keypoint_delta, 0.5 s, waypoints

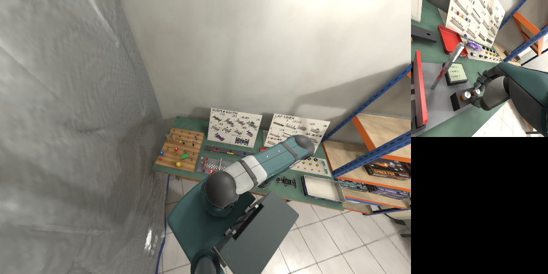R 441 999 339, 8 100 5, 90 -10 43, 23, tips 15 29 124, 24 67 125, 6 66 125. Base. Camera 1053, 0 81 59, 100 0 0

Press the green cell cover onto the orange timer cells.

R499481500501499500501499499t500499501i500499500m500499500 B500500500
